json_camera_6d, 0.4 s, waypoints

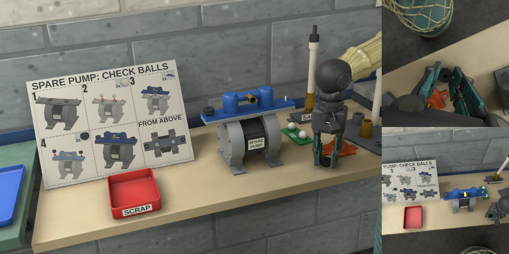R 365 81 1065, 8 89 45, -90 -13 42, 29. Camera 1406, -8 -89 -45
{"arm": {"position": [0.365, 0.081, 1.065], "rotation": [-0.436, 0.436, -0.788, -0.896, -0.129, 0.425], "gripper": 0.029}}

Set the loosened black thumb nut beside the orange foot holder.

{"arm": {"position": [0.365, 0.082, 1.066], "rotation": [-0.434, 0.436, -0.788, -0.897, -0.127, 0.424], "gripper": 0.046}}
